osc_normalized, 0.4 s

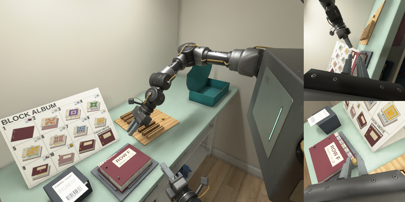R 620 -90 100, 49 48 -73, 69 -72 -1, 17. L 416 43 72, 74 -67 5, -7 -14 -99, 14. Base. Camera 299 459 620, 30 -82 -50, -95 -32 -5

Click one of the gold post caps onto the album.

[0.051, 0.576, 0.052, 0.010, 0.007, -0.121, 1.00, 0.000, 0.000, 0.000, 0.000, 0.001, -0.013, 0.74, 0.000, 0.000, 0.000]
